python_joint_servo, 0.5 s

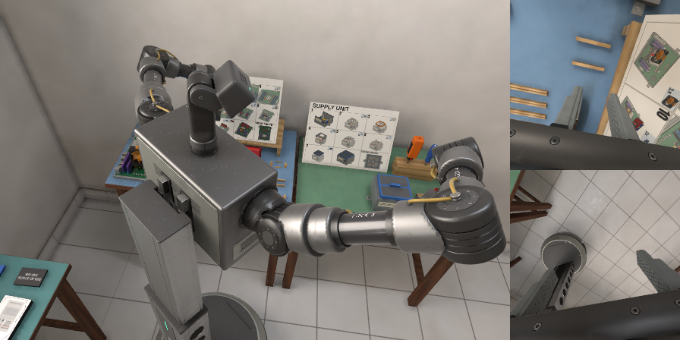R joints -15 130 15 114 -69 33 131, 400 -490 1320, 0 0 -100, 0 -100 0, 110. L joints 86 63 -112 92 -64 -3 68, 457 504 1000, 0 1 -100, 78 63 0, 36. Torso joints 931. Base. Camera -340 -548 2129, 50 47 -73, 72 -69 4
right.servo_j([-0.259, 2.265, 0.257, 1.989, -1.200, 0.575, 2.282])
right.gripper.move(0.110)
left.servo_j([1.492, 1.102, -1.956, 1.611, -1.124, -0.056, 1.180])
left.gripper.move(0.036)
torso.move(0.931)
base.move(0.000, 0.000, 0.000)

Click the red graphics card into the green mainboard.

right.servo_j([-0.257, 2.264, 0.258, 1.993, -1.200, 0.574, 2.286])
left.servo_j([1.475, 0.812, -1.903, 1.553, -1.172, -0.057, 1.416])
